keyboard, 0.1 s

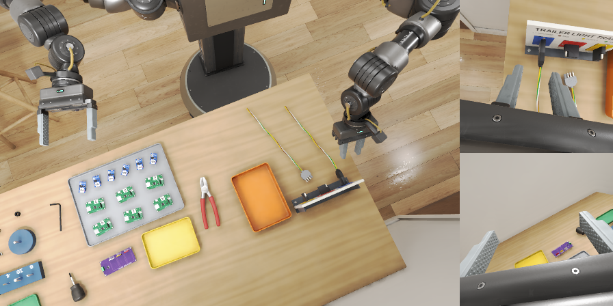R -382 729 187, 8 7 -99, -99 15 -7, 110. L 361 938 196, 15 85 -51, -96 1 -27, 36. Camera 1099, 0 98 20, 100 0 0

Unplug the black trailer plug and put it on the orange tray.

L> a3 f15 s8 i3 q2 j1
